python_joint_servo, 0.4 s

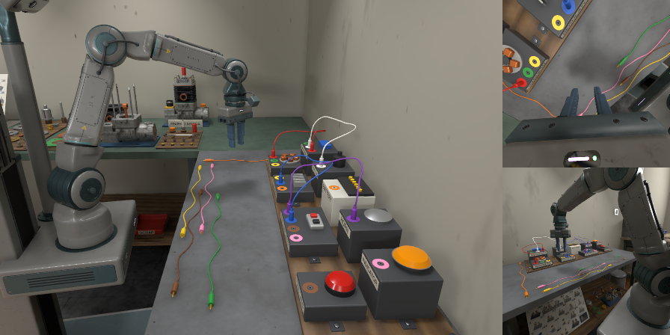R joints -50 18 -43 95 13 71 57, 520 126 151, 1 0 -100, -80 -60 -1, 28. Torso joints 344. Camera 366 -942 495, 17 91 -37, 98 -19 0
arm.servo_j([-0.866, 0.319, -0.752, 1.654, 0.225, 1.245, 0.995])
arm.gripper.move(0.028)
torso.move(0.344)

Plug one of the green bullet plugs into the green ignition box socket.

arm.servo_j([-0.607, 0.263, -0.790, 1.867, 0.511, 1.287, 0.890])
